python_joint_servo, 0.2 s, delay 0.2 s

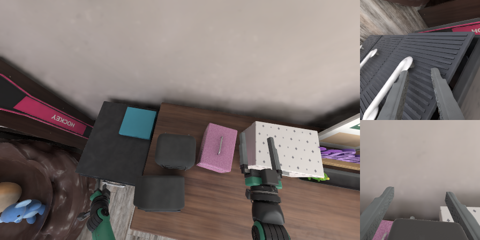R joints 5 -22 142 0 -38 7, 375 -232 1024, 99 -9 -14, -10 -99 -11, 80. L joints 47 -15 75 8 -20 -101, 212 412 630, 48 44 -76, 56 51 65, 34. Torso joints 267. Base. Camera 255 2 1478, 36 1 -93, 3 -100 0
right.servo_j([0.085, -0.387, 2.484, -0.005, -0.666, 0.115])
right.gripper.move(0.080)
left.servo_j([0.821, -0.256, 1.307, 0.146, -0.351, -1.769])
left.gripper.move(0.034)
torso.move(0.267)
base.move(0.000, 0.000, 0.000)

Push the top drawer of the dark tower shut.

left.servo_j([0.702, -0.211, 1.268, -0.025, -0.354, -1.534])
base.move(0.000, 0.000, 0.001)
